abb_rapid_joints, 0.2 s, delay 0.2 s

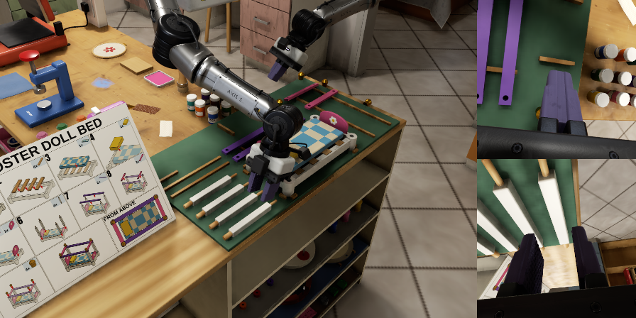R joints 78 24 -100 45 73 -78 -71, 692 -335 89, 4 -34 -94, 99 13 0, 32. L joints 79 29 -103 119 78 -42 11, 374 -36 151, -9 -60 -79, -97 -12 21, 0. Torso joints 412. Base. Camera 1293 -849 817, -63 46 -63, 59 81 1
T_ROB_R: MoveAbsJ [78.0,24.3,-99.6,45.3,72.6,-78.0,-70.8], vmax, fine, tool0;
T_ROB_R: g_MoveTo 32.1;
T_ROB_L: MoveAbsJ [79.1,28.7,-102.7,118.8,78.0,-41.9,11.1], vmax, fine, tool0;
T_ROB_L: g_MoveTo 0.0;
Set_torso [411.8];
Set_base [0.0,0.0,0.0];

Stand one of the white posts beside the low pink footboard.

T_ROB_R: MoveAbsJ [77.7,24.5,-99.8,45.8,72.0,-77.4,-71.1], vmax, fine, tool0;
T_ROB_L: g_MoveTo 0.1;
Set_base [0.0,-0.1,0.0];
